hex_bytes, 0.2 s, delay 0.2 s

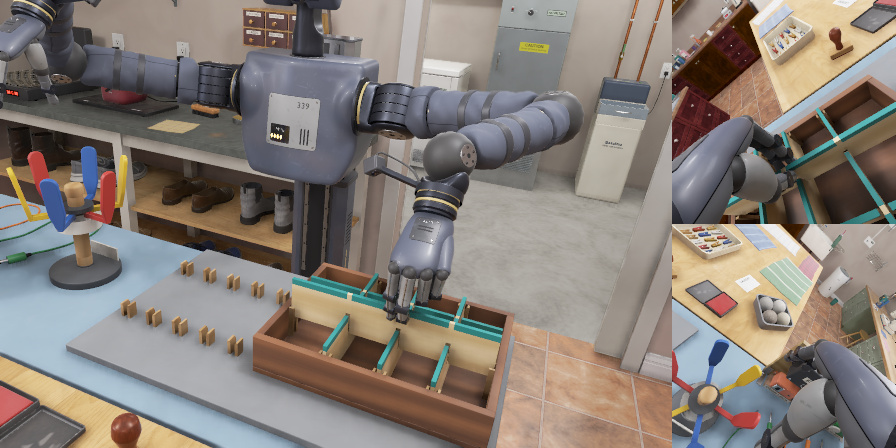R -495 210 843, 0 100 0, -35 0 -94, 96, tips 15 -12 123, 21 106 124, 4 106 125, -13 107 122, -28 104 102. L 114 397 592, -3 100 -3, 36 4 93, 0, tips 15 -38 124, 24 -53 126, 5 -54 125, -10 -42 56, -22 -42 51. Camera 513, 3 42 91, 100 -7 0

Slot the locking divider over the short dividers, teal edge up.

8008008008008008000008008008008008008008008008008008008008008008007FF803821800800800FFE7ED8C785381B7948308037A982E800800800800800800
